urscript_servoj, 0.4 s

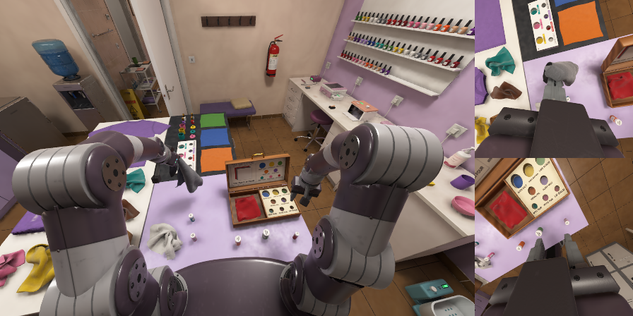R joints 18 12 7 128 -1 30 1, 354 -283 1108, 5 -2 -100, -30 -95 0, 42. L joints 8 1 28 100 2 17 -28, 522 251 1191, 54 7 -84, -25 -94 -24, 2. Torso joints 821. Base. Camera 23 -5 1699, 70 -4 -71, -6 -100 0
servoj([0.3082, 0.2050, 0.1259, 2.2268, -0.0095, 0.5244, 0.0089]) # right
rq_move(141) # right
servoj([0.1391, 0.0244, 0.4885, 1.7470, 0.0318, 0.3029, -0.4954]) # left
rq_move(249) # left
set_torso([0.821])
set_base([0.000, 0.000, 0.0000])

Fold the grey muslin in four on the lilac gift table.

servoj([0.3076, 0.2063, 0.1259, 2.2256, -0.0097, 0.5241, 0.0096]) # right
servoj([0.1729, -0.0740, 0.4564, 1.7722, 0.1324, 0.3442, -0.7162]) # left
rq_move(252) # left
set_base([0.000, 0.000, 0.0001])
